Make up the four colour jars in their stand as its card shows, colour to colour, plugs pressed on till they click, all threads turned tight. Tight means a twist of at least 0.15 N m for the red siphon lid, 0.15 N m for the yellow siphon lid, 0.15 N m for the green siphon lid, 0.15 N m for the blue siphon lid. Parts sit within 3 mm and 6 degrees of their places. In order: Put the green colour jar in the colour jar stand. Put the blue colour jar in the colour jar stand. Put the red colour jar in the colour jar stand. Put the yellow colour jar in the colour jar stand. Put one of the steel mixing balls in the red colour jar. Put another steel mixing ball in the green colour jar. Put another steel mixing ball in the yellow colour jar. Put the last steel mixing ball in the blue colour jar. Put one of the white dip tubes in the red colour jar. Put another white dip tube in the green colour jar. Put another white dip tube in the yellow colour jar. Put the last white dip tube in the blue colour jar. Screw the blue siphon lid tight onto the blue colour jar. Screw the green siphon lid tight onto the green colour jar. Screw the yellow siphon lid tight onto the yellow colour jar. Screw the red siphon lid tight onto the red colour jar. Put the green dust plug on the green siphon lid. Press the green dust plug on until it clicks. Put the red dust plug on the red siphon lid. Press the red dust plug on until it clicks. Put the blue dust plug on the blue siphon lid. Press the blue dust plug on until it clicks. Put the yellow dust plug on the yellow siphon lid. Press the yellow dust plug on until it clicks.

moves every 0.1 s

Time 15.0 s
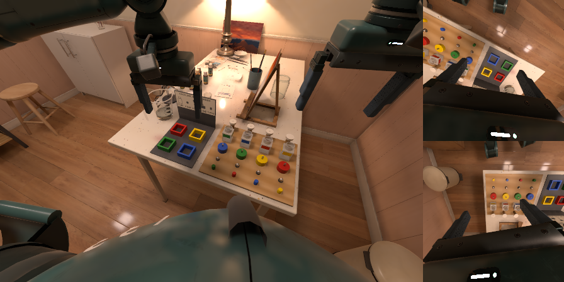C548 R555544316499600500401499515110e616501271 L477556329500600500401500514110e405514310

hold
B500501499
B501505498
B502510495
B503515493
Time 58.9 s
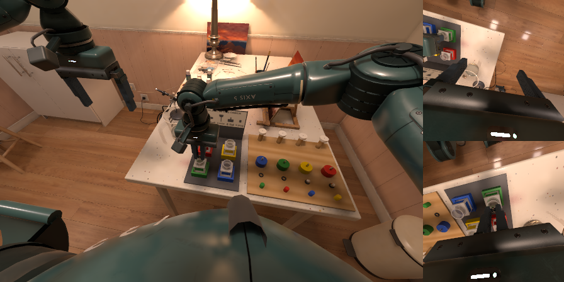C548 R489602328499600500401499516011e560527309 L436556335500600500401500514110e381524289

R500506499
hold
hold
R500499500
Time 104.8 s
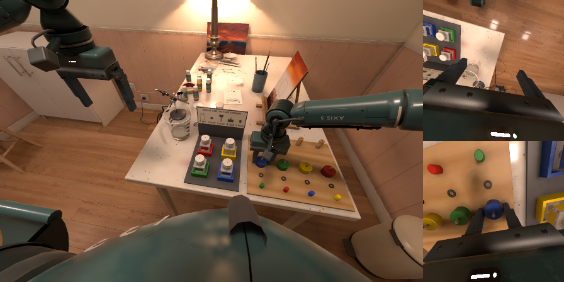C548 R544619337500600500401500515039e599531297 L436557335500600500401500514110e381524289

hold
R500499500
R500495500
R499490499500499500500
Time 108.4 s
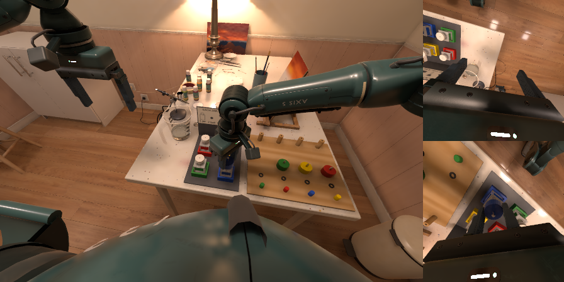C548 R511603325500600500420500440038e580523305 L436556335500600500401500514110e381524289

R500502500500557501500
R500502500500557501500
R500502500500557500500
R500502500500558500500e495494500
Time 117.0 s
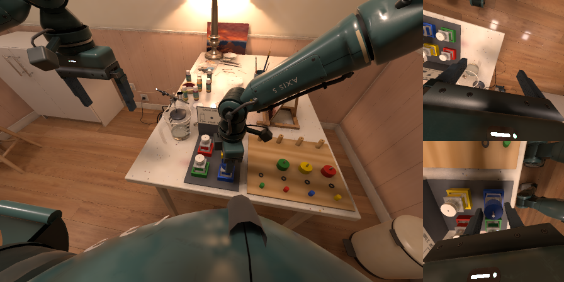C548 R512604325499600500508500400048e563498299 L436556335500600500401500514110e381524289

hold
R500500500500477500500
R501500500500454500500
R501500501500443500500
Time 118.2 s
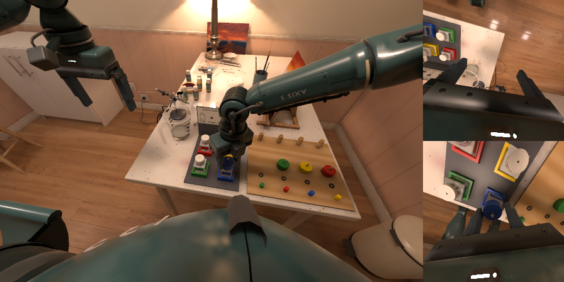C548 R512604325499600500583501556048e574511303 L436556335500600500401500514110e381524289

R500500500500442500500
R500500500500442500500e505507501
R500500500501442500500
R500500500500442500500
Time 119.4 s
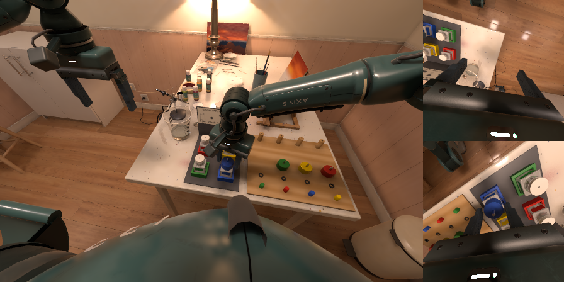C548 R512604325499600500411499545048e580521305 L436556335500600500401500514110e381524289

R500500500500500500482
hold
hold
hold
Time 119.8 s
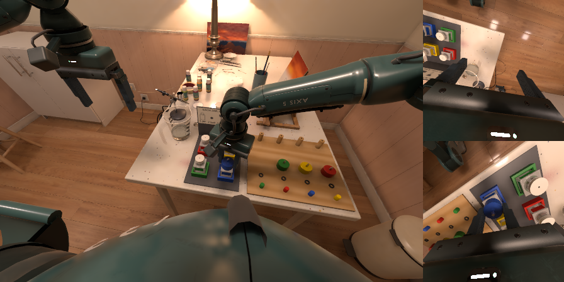C548 R512604325499600500411499545038e580521305 L436556335500600500401500514110e381524289

R500500500500504500500
R500500500500523500500
R500500500500544500500e497492499
R500501500500556500500
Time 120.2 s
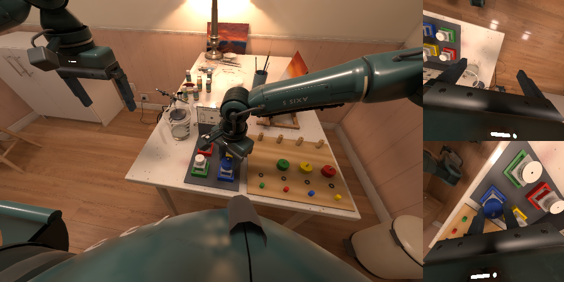C548 R512604325499600500429499570038e579520305 L436556335500600500401500514110e381524289

R500501500500558500500
R500501500501559500500
R499501501501558500500e495491499
R499501501501558500500
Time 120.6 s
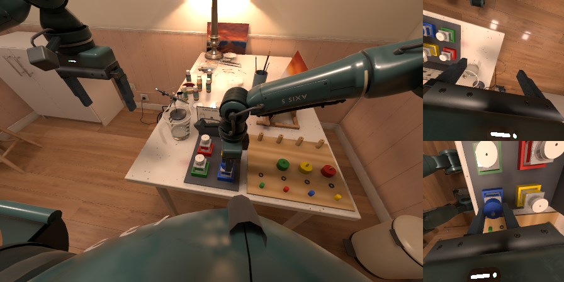C548 R512604325500600500514500599038e577517304 L436556335500600500401500514110e381524289

R499501502501558500500
R500501502501559500500e494488498
R500501502501559500500
R500501502501559500500
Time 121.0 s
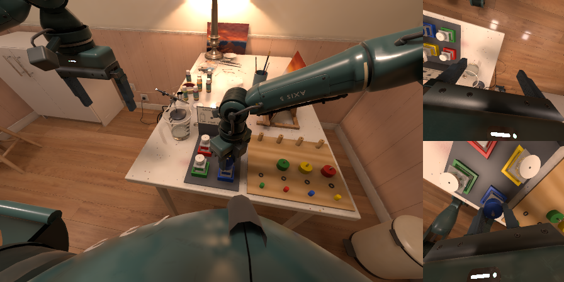C548 R512604324499600499583501556038e575513304 L436556335500600500401500514110e381524289

R500501502501558500500
R500501503501558500500
R501501503501558499500
R501501502501559499500e489484496
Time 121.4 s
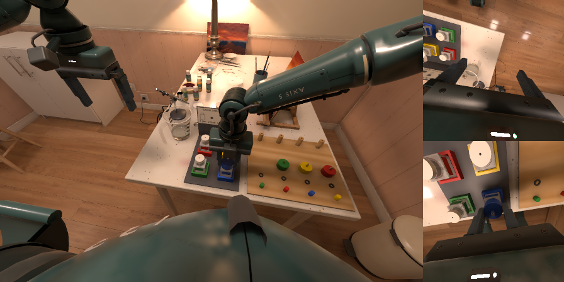C548 R511604325499600499599501487038e572509303 L436556335500600500401500514110e381524289

R502501502501559499500
R502502502501558499500
R501502502501559499500
R501502500500561500500
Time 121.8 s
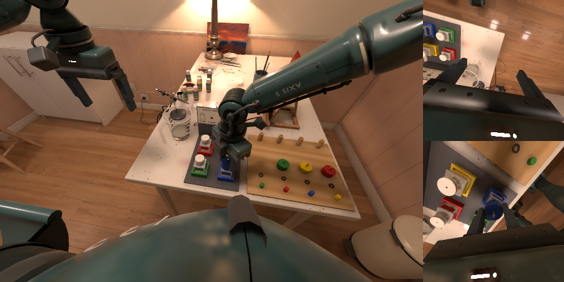C548 R512604325499600500558501419039e567503301 L436556335500600500401500514110e381524289

R500501500500556500500
R500501500500538500500
R500501500500516500500
hold
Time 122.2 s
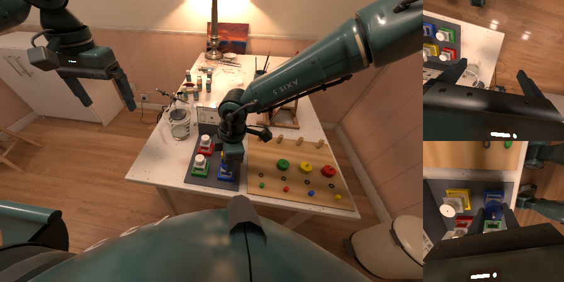C548 R512605325500600500510500401038e563500300 L436556335500600500401500514110e381524289

hold
R499500500500502500510
hold
hold
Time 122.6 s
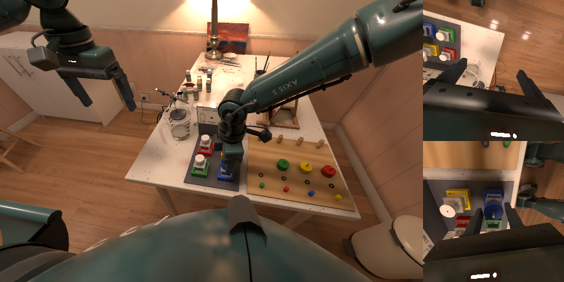C548 R512605325500600500508500400048e563499300 L436556335500600500401500514110e381524289

hold
R500495500500491500500
R500484500500476500500
R503476501500461500500
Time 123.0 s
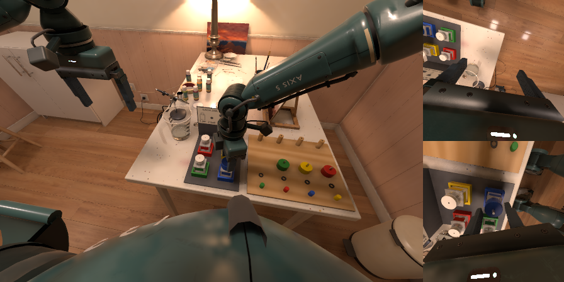C548 R512600325499600500530500405048e565499299 L436556335501600500401500514110e381524289

R509475502500450500500
R516481503500443500512
R522489503500441500500
R526497504500440500500
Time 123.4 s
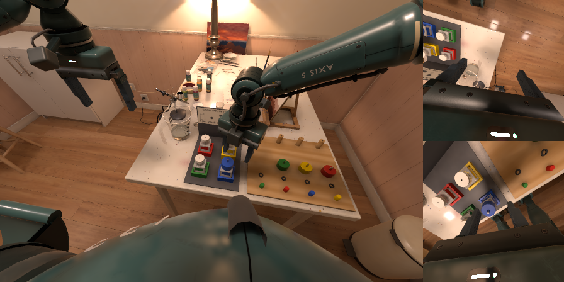C548 R517594326499600500584501446060e577501298 L436556335501600500401500514110e381524289

R528502505500440500500e530513496
R528505505500440500500
R527507504500440499500
R527508504500440499500
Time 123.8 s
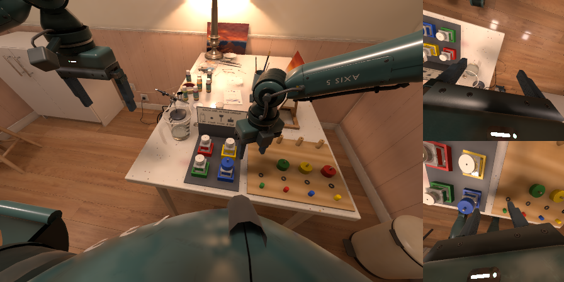C548 R529595328499600500596501529060e590507297 L436557335501600500401500514110e381524289

R527509504500440500500
R527510504500440500500e522513492
R526510504500440500500
R525510504500441499500
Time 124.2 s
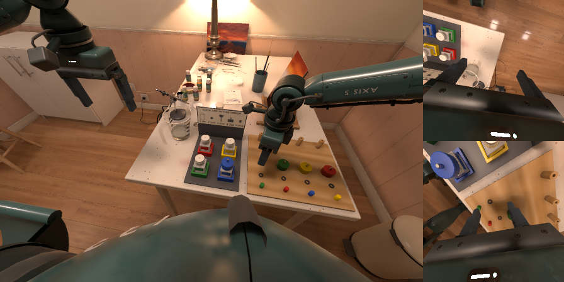C548 R541600330499600500531500595060e599514294 L436557335501600500401500514110e381524289

R526511504500441499500
R526512504500440500500e515512492
R525512504500440500500
R525512504500440500500
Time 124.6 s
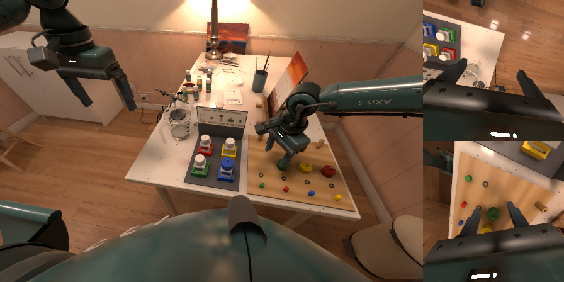C548 R552605332499600501449499586060e607519290 L436556335501600500401500514110e381524289

R526512504499440499500
R524511504500443499500
R521510504500448500500e510507492
R516507503500461500500e507504494
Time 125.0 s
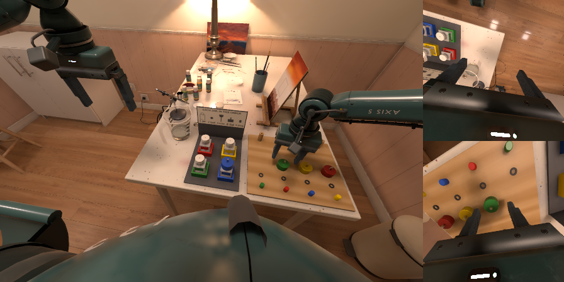C548 R561609334499600501403499526060e612524286 L436556335501600500401500514110e381524289

R508503501500480500500e503501497
hold
hold
hold
R500507501500500499490
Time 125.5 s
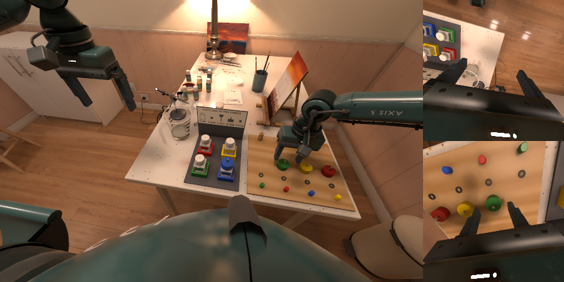C548 R562609334499600501401499516060e613524286 L436556335500600500401500514110e381524289

R501515501
R501521501
R500520500
R499514500
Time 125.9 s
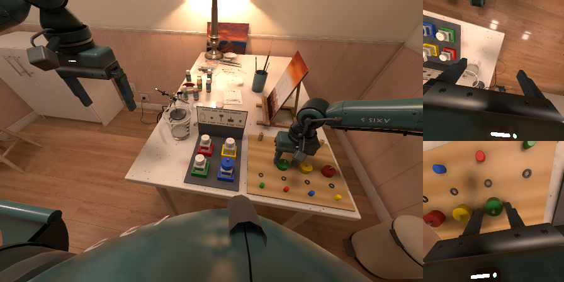C548 R562616334500600501401500516050e612528287 L436556335500600500401500514110e381524289

R500507500
hold
hold
R500500500500501500484
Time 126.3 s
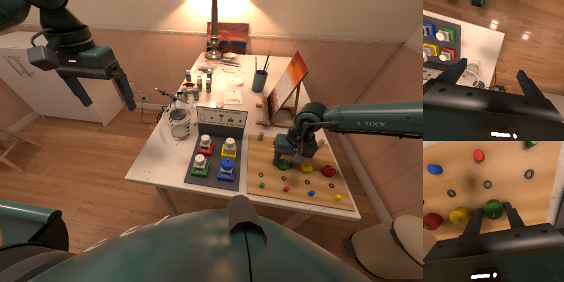C548 R562618334500600501401500516050e612529288 L436556335500600500401500514110e381524289

hold
hold
hold
R500499500
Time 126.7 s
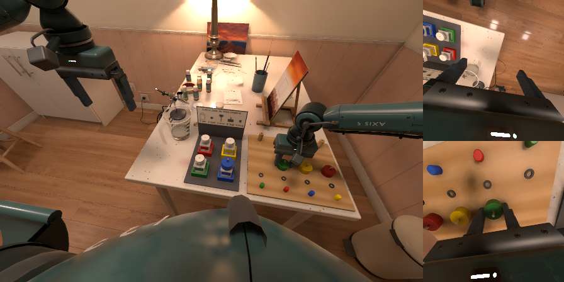C548 R562618334500600501401500517038e612529288 L436556335500600500401500514110e381524289

R500495500
R498489500500498500500
R488481499500493500500
R477475498499487500500
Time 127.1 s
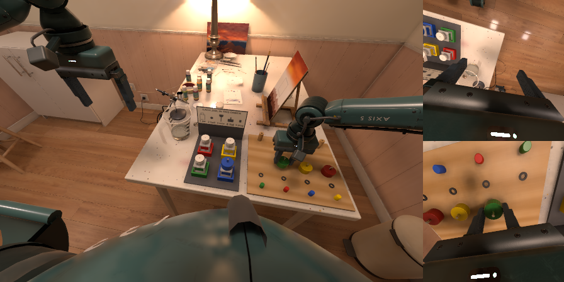C548 R559613334500600501401500510038e611527288 L436556335500600500401500514110e380524289

R467474498499482500500
R462475498500480500500e482486513
R459477497500480500500e478486515
R458477497500480500500e475488516
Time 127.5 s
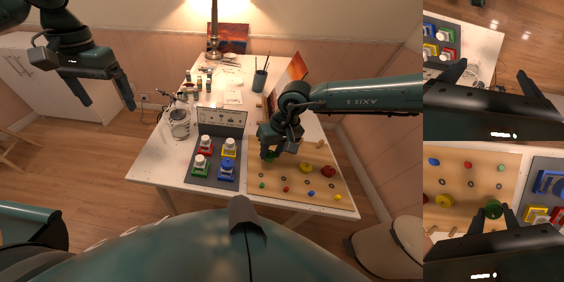C548 R546604333500600501401500486038e604521293 L436556335500600500401500514110e381524289

R457480498499480500500e474491516
R456481498500480501500e473492515
R455483498500480501500
R456484497500480500500
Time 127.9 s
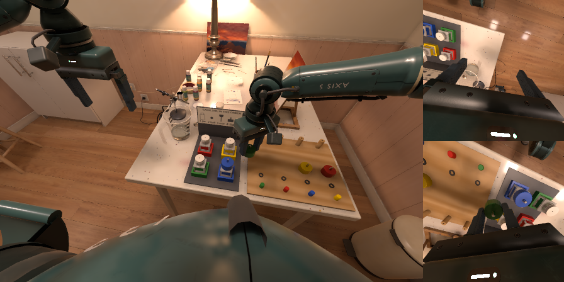C548 R525595331500600500411500455038e592518299 L436556335500600500401500514110e381524289

R455487497500480500500
R454489497500480500500
R453493497500480501500
R453497497500480501500
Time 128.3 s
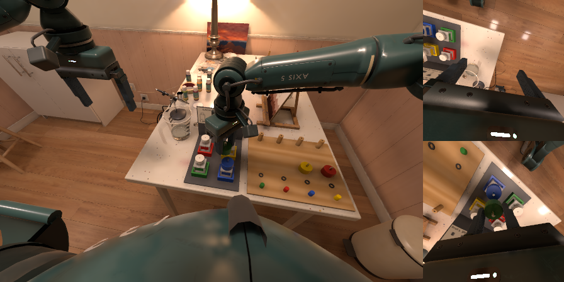C548 R506591329500600500428500431038e578518305 L436556335500600500401500514110e381524289

R455505497500480500500e460505510
R457511498500481500500
R467516499500485500500
R479517499500489501500
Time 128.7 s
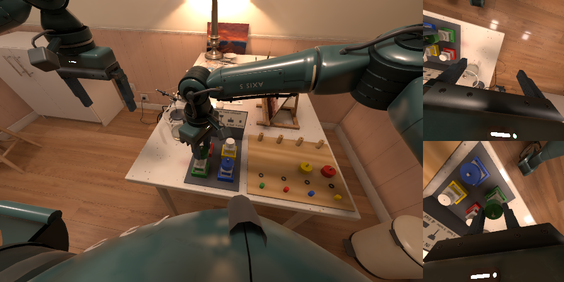C548 R490596328500600500447500415038e562521308 L436557335500600500401500514110e381524289

R491511500500494501500
R497504500
hold
hold
R501504500
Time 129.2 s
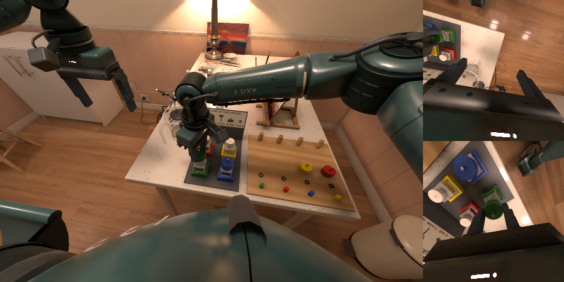C548 R489598328499600500450499414038e560524308 L436557335500600500401500514110e381524289

R501509500
R501513500
R500512501
R500508500
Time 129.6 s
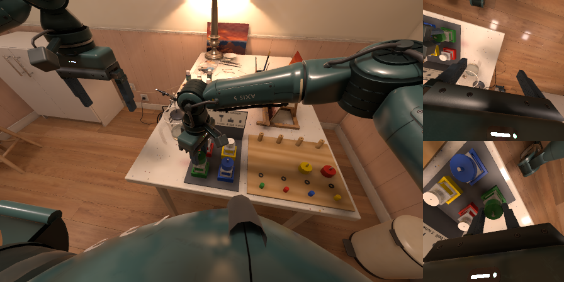C548 R489602328499600500450499414038e560526309 L436557335500600500401500514110e381524289

R500504500501503500500
R500502500501522500500
R500502500500543500500
R500502500499555500500e496493499
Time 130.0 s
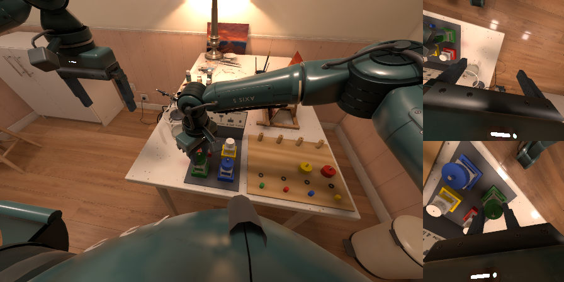C548 R489603328499600501427500432038e559526309 L436557335500600500401500514110e381524289

R500502500500557500500
R500502500500557500500
R501502500500557501500
R500502500500557501500
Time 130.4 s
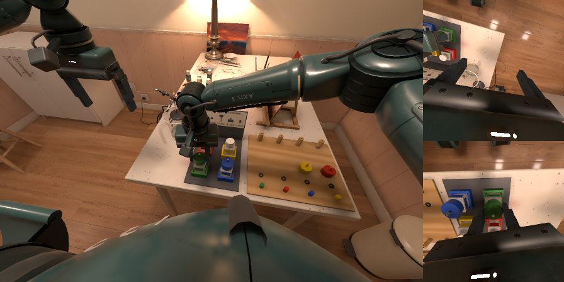C548 R489603328499600500400499506038e558523308 L436557335500600500401500514110e381524289

R500502500500558500500e496491498
R500502500500558500500
R500502500500558501500
R500502500500557501500
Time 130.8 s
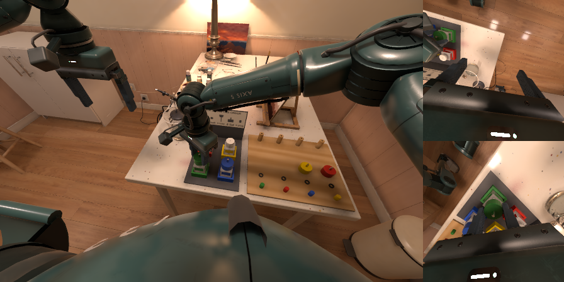C548 R489603328499600500435500576038e556519308 L436557335500600500401500514110e381524289

R500502500500557500500e494489497
R500502500500557500500
R500502500500558500500
R500502499500558500500
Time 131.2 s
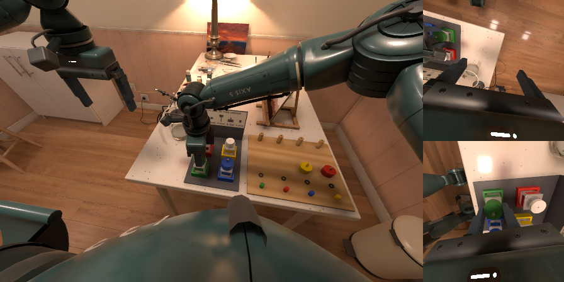C548 R489603328499600500511500599038e554515306 L436556335500600500401500514110e381524289

R500502499500557500500e491487495
R500502499500557500500
R500502499500557500500e493492497
R500502499500557500500e496497499
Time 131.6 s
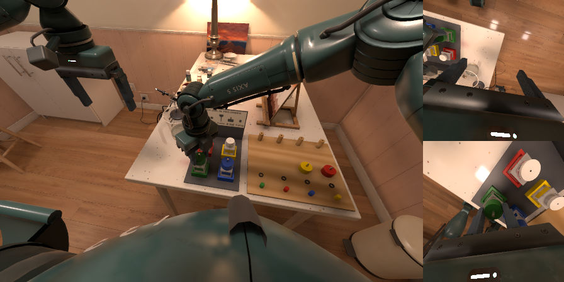C548 R489603328499600500579501561038e551510304 L436556335500600500401500514110e381524289

R500502499500557500500e498500500
R500502499500558500500e498500500
R500502499499558500500e499500500
R500502500499557500500e498501500
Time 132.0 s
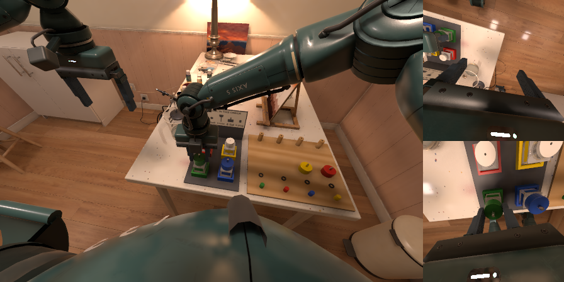C548 R489603328499600501599501484038e551510304 L436556335500600500401500514110e381524289

R500502500499557500500e501503501
R500502499500558500500e499500500
R500502499500558500500e500502501
R499502499500557500500
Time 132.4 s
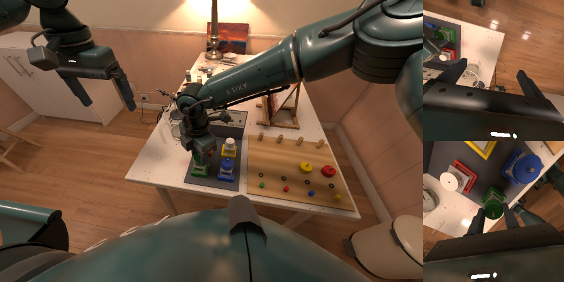C548 R489603328499600501557501418038e550510304 L436556335500600500401500514110e381524289

R500502500499553500510
R500502499499535500500
hold
hold
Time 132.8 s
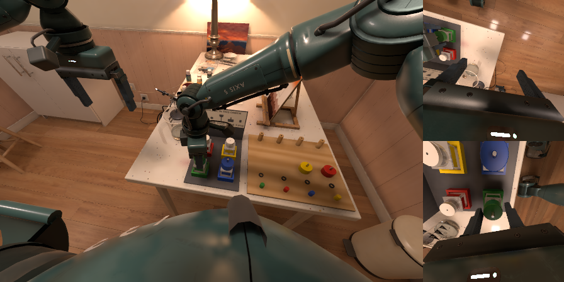C548 R489604328499600500509500400048e548508303 L436556335500600500401500514110e381524289

hold
hold
R500499501500477500500
R500500501500454500500
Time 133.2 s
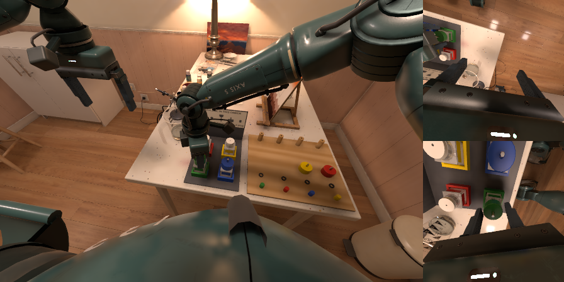C548 R489603328499600500520500402048e549509304 L436556335501600500401500514110e381524289

R500500501500443500500
R500500500500442500500
R500500500500442500500
R500500500500442500500
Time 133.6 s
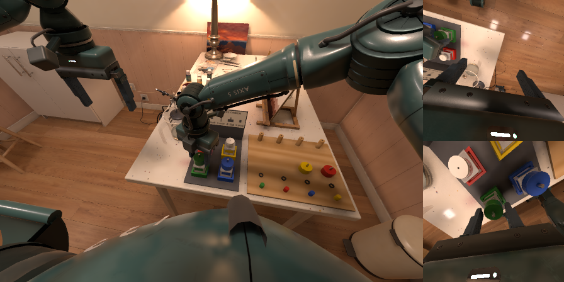C548 R489603328500600500586500448048e553514306 L436556335500600500401500514110e381524289

R500500500500442500500
R500500500500442500500
R501500500500442500500
R500500501500442500500
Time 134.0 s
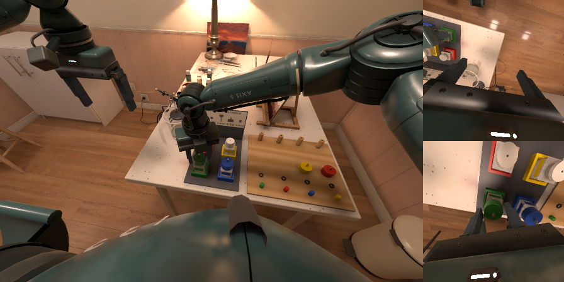C548 R489603328500600500593500538048e556519307 L436556335500600500401500514110e381524289

R500500501500442500500
R500500500500442500500
R500500500500442500500
R500500500500441500500
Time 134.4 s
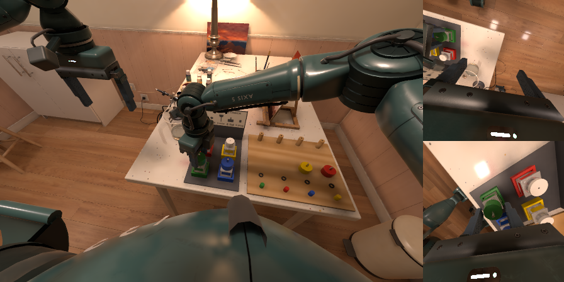C548 R489603328499600500534500594048e558523308 L436556335500600500401500514110e381524289

R500500501500442500500
R501500500500442500500e502505501
R501500500500442500500
R500500500500441500500
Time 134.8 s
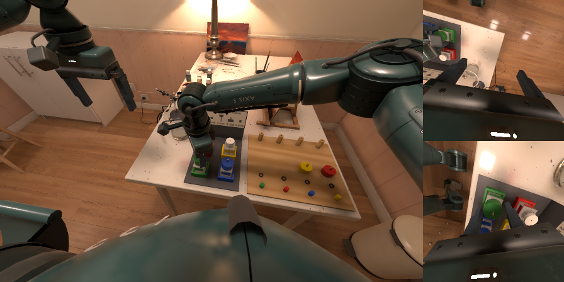C548 R489603328499600501463499593048e559525309 L436556335500600500401500514110e381524289

R500500500500442500500
R500500501500446500500
R500500501500465499500
R500500500500486499500
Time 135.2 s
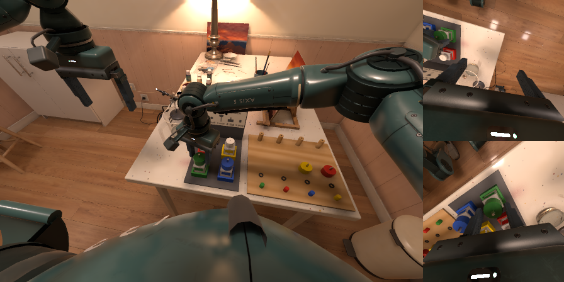C548 R489603329499600501411499547048e560528309 L436556335500600500401500514110e381524289

R499500499500497500500
R500500499500500500485
R500500500
hold
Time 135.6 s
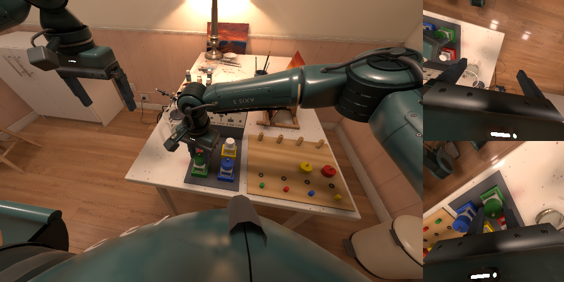C548 R489603328500600501410499544039e560528309 L436556335500600500401500514110e381524289

hold
R500500500500504500500
R500500500500523501500
R500500500500544501500e497494500
